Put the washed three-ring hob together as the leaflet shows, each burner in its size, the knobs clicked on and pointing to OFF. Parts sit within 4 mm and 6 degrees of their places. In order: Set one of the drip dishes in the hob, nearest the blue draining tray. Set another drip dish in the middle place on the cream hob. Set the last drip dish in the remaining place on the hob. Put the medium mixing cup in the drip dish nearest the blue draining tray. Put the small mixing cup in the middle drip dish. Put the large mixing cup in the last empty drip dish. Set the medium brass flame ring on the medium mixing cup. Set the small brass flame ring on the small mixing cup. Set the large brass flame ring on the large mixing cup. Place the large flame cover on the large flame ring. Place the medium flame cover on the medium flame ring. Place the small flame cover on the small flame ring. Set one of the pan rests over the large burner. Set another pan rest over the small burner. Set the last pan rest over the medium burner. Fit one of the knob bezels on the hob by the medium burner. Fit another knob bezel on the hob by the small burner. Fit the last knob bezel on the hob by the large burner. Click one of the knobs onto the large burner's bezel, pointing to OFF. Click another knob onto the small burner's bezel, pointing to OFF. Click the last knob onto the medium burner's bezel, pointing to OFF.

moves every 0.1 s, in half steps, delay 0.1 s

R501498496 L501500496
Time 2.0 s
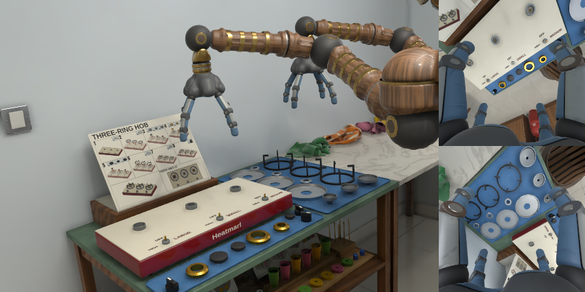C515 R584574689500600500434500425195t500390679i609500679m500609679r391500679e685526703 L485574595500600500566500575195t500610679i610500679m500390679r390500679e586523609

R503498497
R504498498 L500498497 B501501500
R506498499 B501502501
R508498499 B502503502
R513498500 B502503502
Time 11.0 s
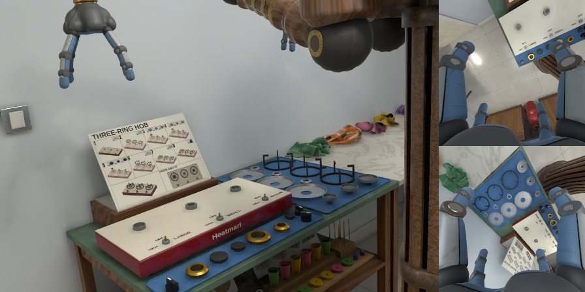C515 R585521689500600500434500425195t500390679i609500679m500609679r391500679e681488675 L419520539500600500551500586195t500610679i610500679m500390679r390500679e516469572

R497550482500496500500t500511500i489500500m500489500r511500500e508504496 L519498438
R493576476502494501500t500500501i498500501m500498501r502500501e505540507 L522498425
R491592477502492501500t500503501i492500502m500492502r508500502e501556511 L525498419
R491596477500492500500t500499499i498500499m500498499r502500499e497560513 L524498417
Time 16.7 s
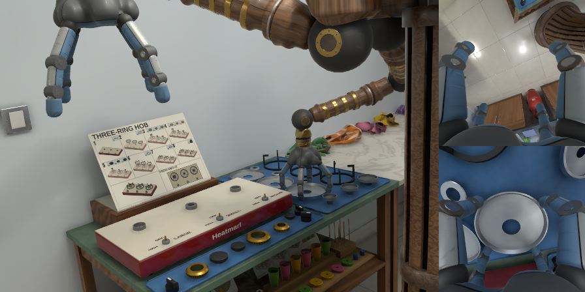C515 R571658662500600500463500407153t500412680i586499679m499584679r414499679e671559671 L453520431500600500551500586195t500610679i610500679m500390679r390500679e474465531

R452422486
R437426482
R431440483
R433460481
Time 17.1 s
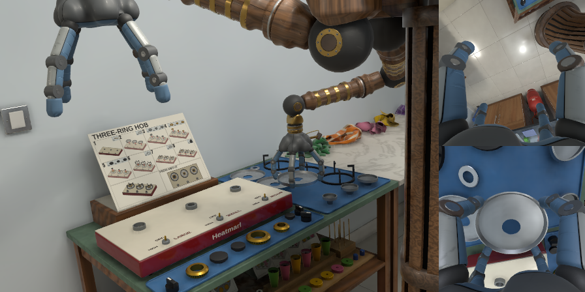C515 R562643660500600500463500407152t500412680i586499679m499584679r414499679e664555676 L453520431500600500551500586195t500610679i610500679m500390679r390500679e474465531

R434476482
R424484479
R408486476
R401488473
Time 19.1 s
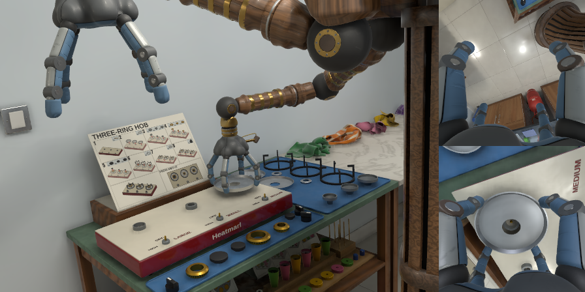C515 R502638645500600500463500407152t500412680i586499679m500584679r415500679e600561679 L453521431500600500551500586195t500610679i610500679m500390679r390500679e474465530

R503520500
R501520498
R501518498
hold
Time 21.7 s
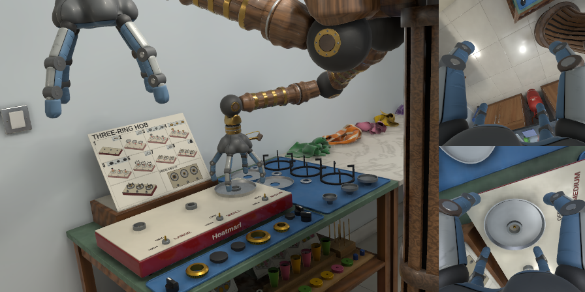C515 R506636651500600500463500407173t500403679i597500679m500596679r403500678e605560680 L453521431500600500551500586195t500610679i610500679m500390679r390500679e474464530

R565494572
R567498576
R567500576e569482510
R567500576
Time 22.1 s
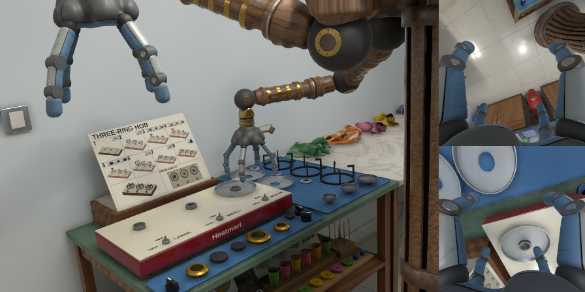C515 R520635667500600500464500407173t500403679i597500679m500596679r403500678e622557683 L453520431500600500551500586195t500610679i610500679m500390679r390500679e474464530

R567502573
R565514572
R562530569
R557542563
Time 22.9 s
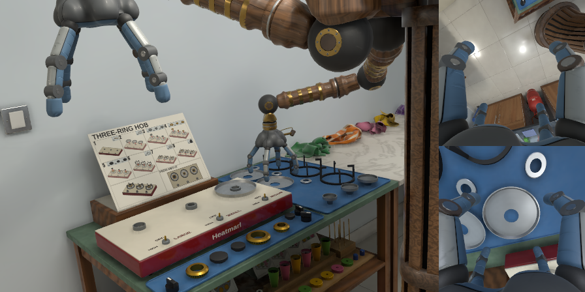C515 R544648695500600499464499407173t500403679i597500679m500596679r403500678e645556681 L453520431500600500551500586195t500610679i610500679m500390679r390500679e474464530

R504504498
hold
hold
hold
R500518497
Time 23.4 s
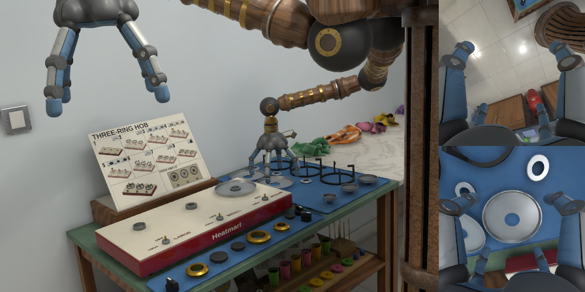C515 R545650695500600500463500407173t500403679i597500679m500596679r403500678e646557681 L453520431500600500551500586195t500610679i610500679m500390679r390500679e474464530

R498538496502500501500
R498544496
R500536497t500503500i498500500m500499499r504500500
R503522497t500508500i492500500m500493499r509500500
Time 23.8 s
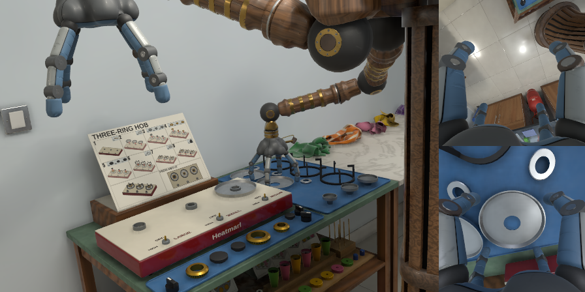C515 R544657695500600500463500407173t500403679i597500679m500596679r403500678e645561679 L453520431500600500551500586195t500610679i610500679m500390679r390500679e474465530

Rt500512500i489500500m500489499r513500500
R501498498i489500500m500488500r511500500
Rt500506500i495500500m500494500
Rt500497501i496500501m500494501r506500501
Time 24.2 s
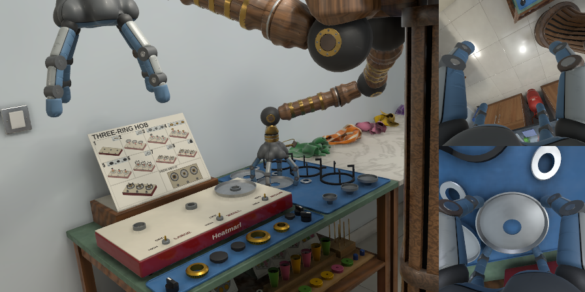C515 R545660695500600500463500407156t500413679i588500679m500588678r413500678e645562678 L453520431500600500551500586195t500610679i610500679m500390679r390500679e474464530

Rt500503501i486500501m500484501r515500501
Rt500511502i476500501m500475501r525500501
Rt500514501i474500500m500476500r525501500
Rt500514501i475501500
hold
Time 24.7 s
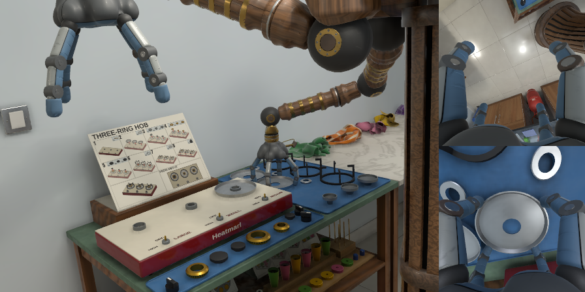C515 R544660695500600501463500407153t500412680i587499679m500584679r415499679e645562678 L453520431500600500551500586195t500610679i610500679m500390679r390500679e474464530

R500494497
R498472493
R492448488
R482426472e485470519
R468416453e475468521
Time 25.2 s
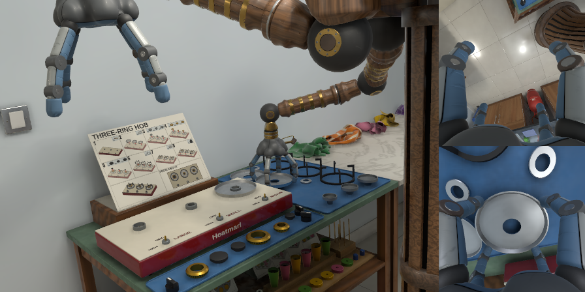C515 R544654694499600501463501407153t500412680i587499679m500585679r415499679e645560679 L453520431500600500551500586195t500610679i610500679m500390679r390500679e474464530

R457418442e461474520
R449432433
R440450425
R433468417
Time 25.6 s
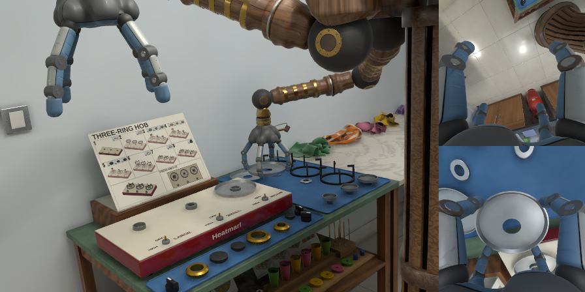C515 R535638682499600501463501407153t500412680i587499679m500585679r415499679e639555683 L453520431500600500551500586195t500610679i610500679m500390679r390500679e474465530

R429484416i475500500r524501500
R428494418e409510498
R428498418e405510492
R428498418e405512487
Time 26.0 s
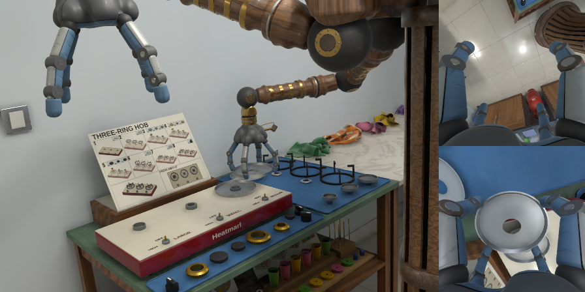C515 R519634665500600501463501407153t500412680i587499679m500584679r415499679e622556684 L453520431500600500551500586195t500610679i610500679m500390679r390500679e474465531

R428498418
R427498419
R423498421
R420500424
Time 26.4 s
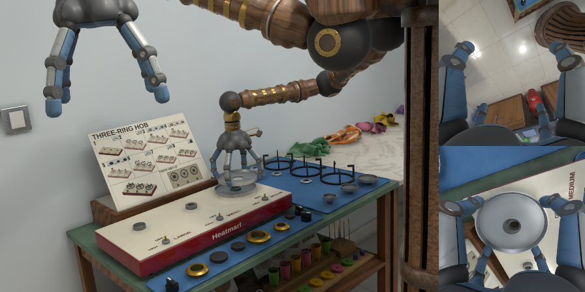C515 R503634647500600501463501407153t500412680i587499679m500584679r415499679e602559680 L453521431500600500551500586195t500610679i610500679m500390679r390500679e474464530

R419500428e399498466
R418498430
R416496432
R419500431i475499500r524500500
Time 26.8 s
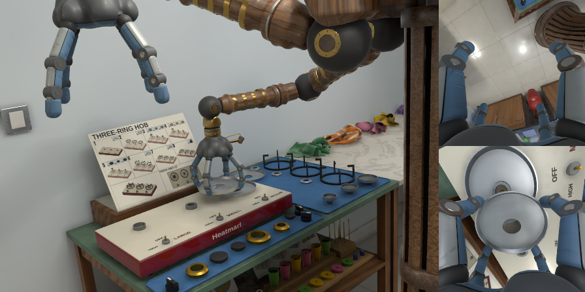C515 R484634631501600501463501407153t500412680i587499679m500584679r415499679e580559672 L453521431500600500551500586195t500610679i610500679m500390679r390500679e474465530

R421502433e408492445
R424504435e415490443
R441512452e437498451
R464520471
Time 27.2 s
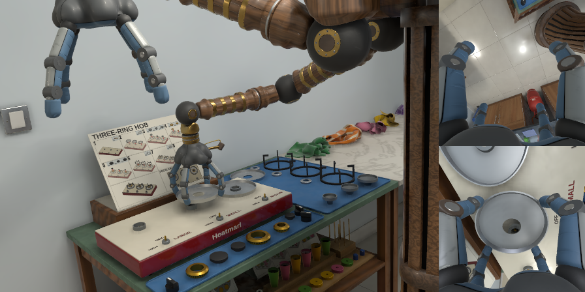C515 R466635616501600501463501407153t500412680i587499679m500584679r415499679e560558661 L453521430500600500551500586195t500610679i610500679m500390679r390500679e474464530

R485514487
hold
hold
hold
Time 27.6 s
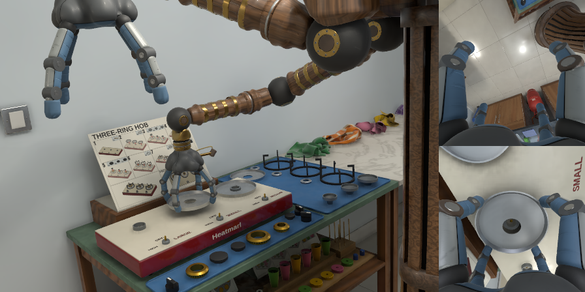C515 R461638611500600501463501407153t500412680i587499679m500584679r415499679e555559656 L453521430500600500551500586195t500610679i610500679m500390679r390500679e474464530

hold
hold
hold
hold
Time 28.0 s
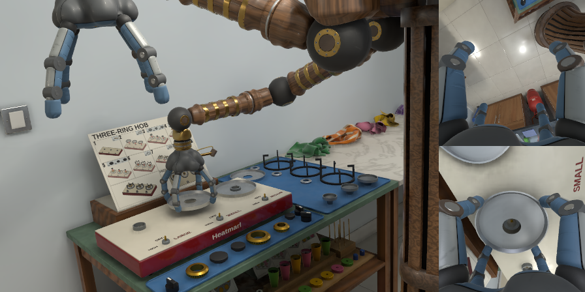C515 R461638612500600501463500407153t500412680i587499679m500584679r415499679e555559656 L453521430500600500551500586195t500610679i610500679m500390679r390500679e474464530

R505496504
hold
hold
hold
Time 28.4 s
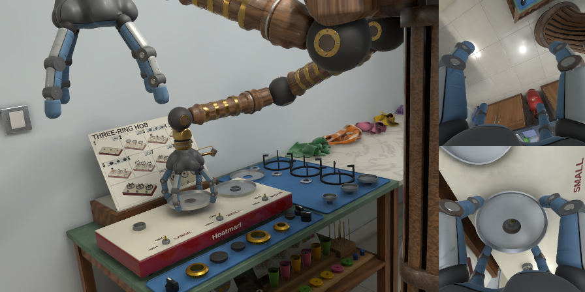C515 R461638612500600501463500407153t500412680i587499679m500584679r415499679e556559657 L453521430500600500551500586195t500610679i610500679m500390679r390500679e474464530

R504502501
R504506501
R504514501i475498500m501478500r524499499
R504522501
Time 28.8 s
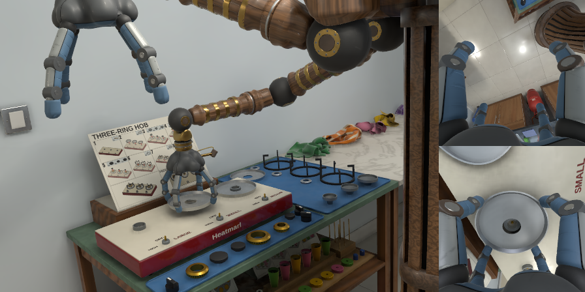C515 R461639612500600501463500407153t500412680i587499679m500584679r415499679e556559656 L453521430500600500551500586195t500610679i610500679m500390679r390500679e474464530

R504522501
R503516500
R504508501
R504502501
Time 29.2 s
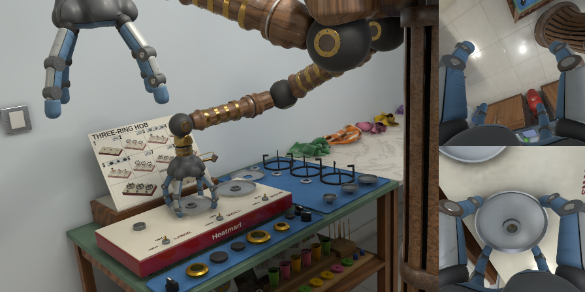C515 R461644612500600500463500407153t500411680i587498679m501584679r415498679e556561655 L453521430500600500551500586195t500610679i610500679m500390679r390500679e474464530

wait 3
Rt500507501i487499501m500489501r512499501
R503496503t500499500i500500501m500500501r500500501
Ri501500500m500501500r499500500
Rt500498500i501500500m500501500r499500500
R503498500t500498500i501500500m500501500r499500500
Rt500497500i502500500m500502500r498500500
Rt500493500i509500500m500510500r490500500
Ri509501500r490501500
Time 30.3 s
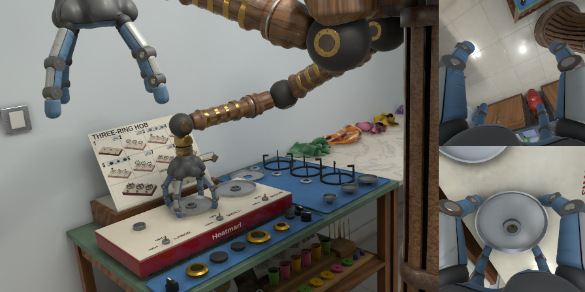C515 R461643612500600501463500407159t500408680i590498679m501587679r412499679e556562655 L453521430500600500551500586195t500610679i610500679m500390679r390500679e474464530

Rt500496500i505501500r493501500
Rt500500499
R504494501m499501500
R511476506500502500500
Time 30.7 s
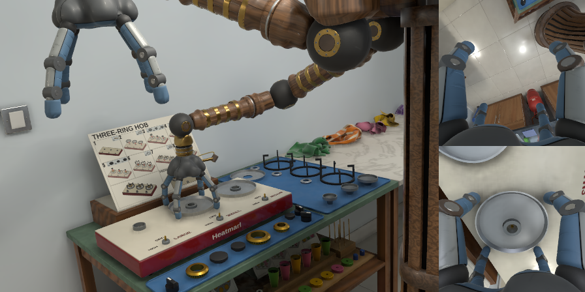C515 R461643612500600501463500407174t500403680i598499679m501596679r404500679e556562655 L453521430500600500551500586195t500610679i610500679m500390679r390500679e474464530

R521458515500506500500e511482522
R545458534500512500500
R568470553500518500500
R585484564498520499500
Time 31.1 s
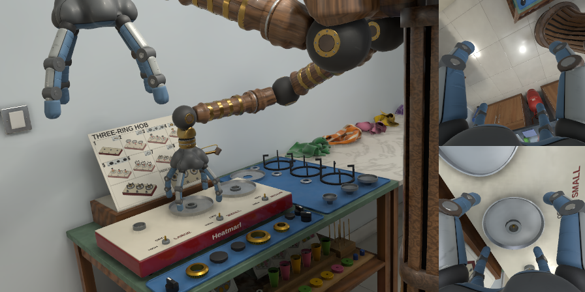C515 R466637616499600501459501409174t500404679i597499679m500597679r404500679e561559661 L453521430500600500551500586195t500610679i610500679m500390679r390500679e474464530

R591494569498522499500e587514545
R592498570500524497500e589512542
R591498569500526497500e590512535
R588500569500524497500e592512529
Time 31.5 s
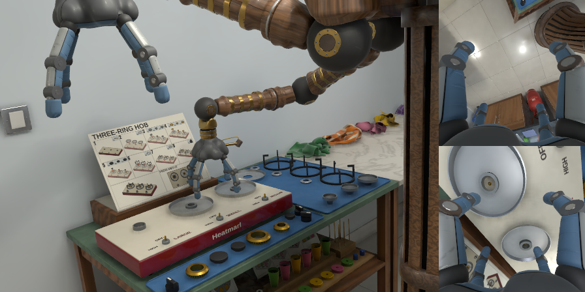C515 R485634630499600501444500417174t500403679i597499679m500597679r404500679e581563671 L453521431500600500551500586195t500610679i610500679m500390679r390500679e474464530

R586498575500524497500e591508525
R581500582500524497500e589506521
R575500585500524497500e583502516
R566500590500524497500e575498512
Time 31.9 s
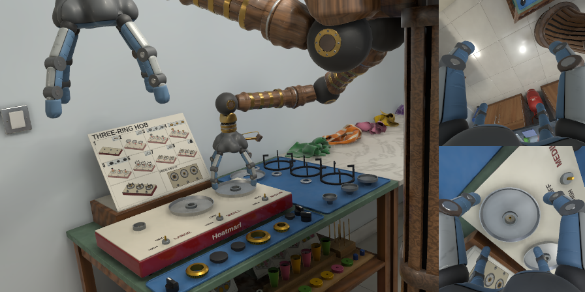C515 R503634647499600501430500429174t500403679i597499679m500597679r404500679e603565677 L453521430500600500551500586195t500610679i610500679m500390679r390500679e474464530

R559498595500524500500e566496510
R547500600500526500500e553494507
R537500603501526498500e536490506
R525506606501524498500e519490505
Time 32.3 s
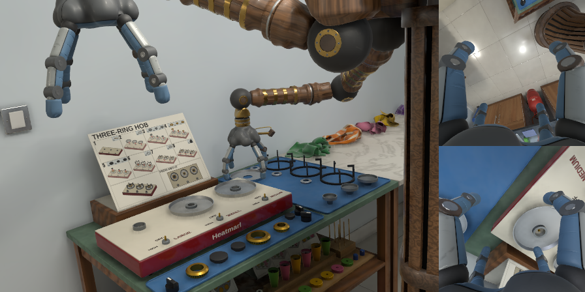C515 R515634668499600500418500443174t500403679i597499679m500597679r404500679e620564680 L453520431500600500551500586195t500610679i610500679m500390679r390500679e474465530

R515514608501524498500e505492504
R505520608500524500500e492494504
R499524605502522501500e481494505
R498528604503522500500e472494503
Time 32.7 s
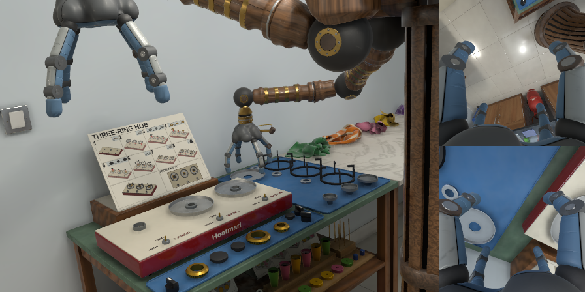C515 R519638692500600499408500460174t500403679i597499679m500597679r404500679e623563681 L453520431500600500551500586195t500610679i610500679m500390679r390500679e474464530

R496526606503524500500e463492501
R496528603503522500500e459490500
R497528596504520501500e453492500
R496528574504516501500
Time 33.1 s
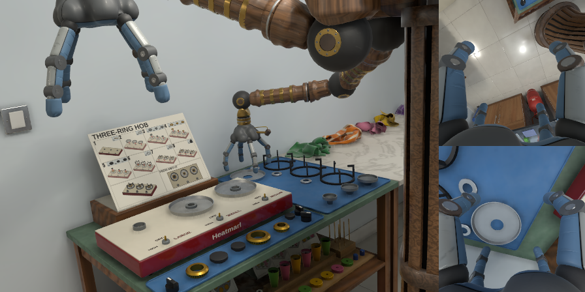C515 R518644716501600498403501476174t500403679i597499679m500597679r404500679e616561681 L453520431500600500551500586195t500610679i610500679m500390679r390500679e474464530

R499526548504512501500
R499516520
R499504504
hold
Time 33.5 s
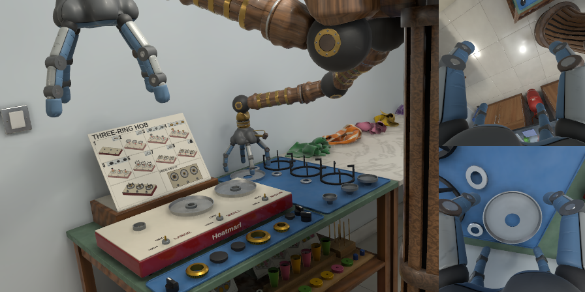C515 R518650728501600499401501485174t500403679i597499679m500597679r404500679e610561681 L453520431500600500551500586195t500610679i610500679m500390679r390500679e474464530

R501496496502500501500
hold
R500498497
hold
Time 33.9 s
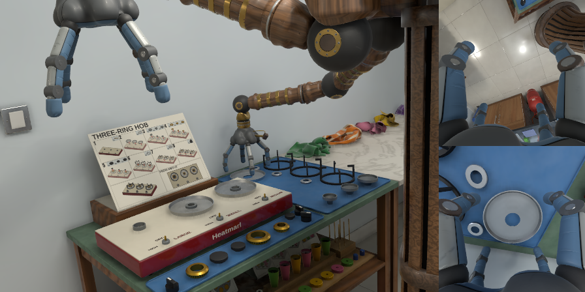C515 R518650728500600500401500485174t500403679i597499679m500597679r404500679e610561681 L453520431500600500551500586195t500610679i610500679m500390679r390500679e474464530

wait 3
R501496496
R499496494
hold
hold
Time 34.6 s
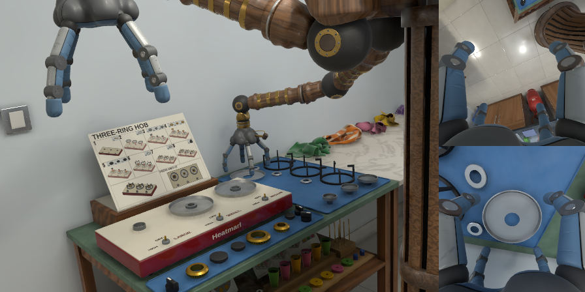C515 R518650727500600500401500485174t500403679i597499679m500597679r404500679e610561681 L453520431500600500551500586195t500610679i610500679m500390679r390500679e474464530

hold
R500518497
R500540497
R500546497
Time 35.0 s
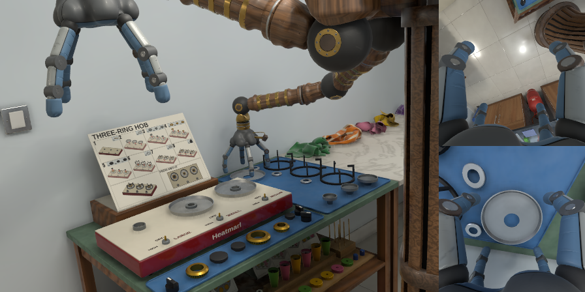C515 R517653727500600500401500485174t500403679i597499679m500597679r404500679e609562680 L453520431500600500551500586195t500610679i610500679m500390679r390500679e474464530

R500536500t500503500i499501499m500498499r502500499
R501520498t500508500i493501499m500493499r507500499
R503506497t500511500i489501500m500489500r511500500
Rt500509500i488500500m500488500r511500500
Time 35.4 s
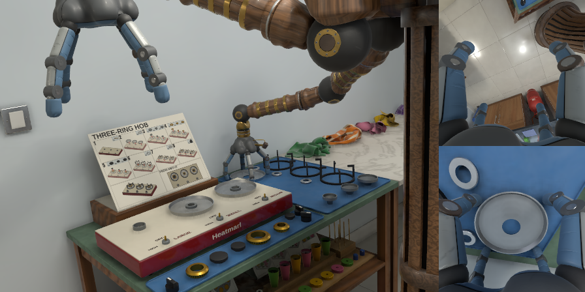C515 R517660727500600500401500485164t500409679i593500679m500592678r408500678e607565678 L453520431500600500551500586195t500610679i610500679m500390679r390500679e474464530

Rt500506500i494500500m500494500r506500500
Rt500495500i499500500m500498500r501500500
Rt500500501i491500501m500490501r510500501
Rt500508502i481500501m500480501r520500501
Rt500514501i473500500m500473500r527501500
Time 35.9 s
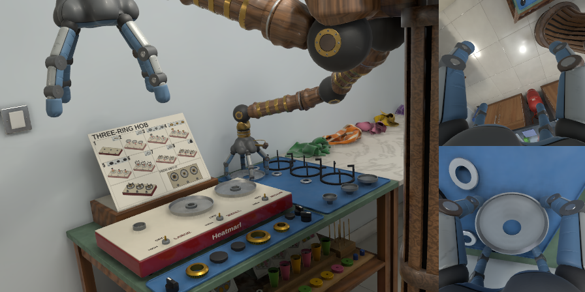C515 R517660727500600500401500485157t500411679i587500679m500587678r413499679e607565678 L453520431500600500551500586195t500610679i610500679m500390679r390500679e474464530

hold
R501498498
R501494496
R502476488500500500500i475501500e501488508
R502452478
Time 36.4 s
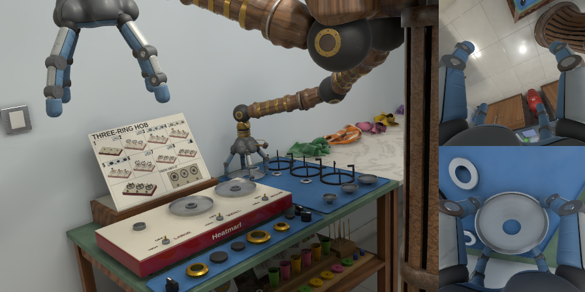C515 R517660727500600500401500485152t500413679i586499679m500584679r415499679e607565678 L453520431500600500551500586195t500610679i610500679m500390679r390500679e474464530

R506436455
R509432430
R508436414
R506442407e527498502
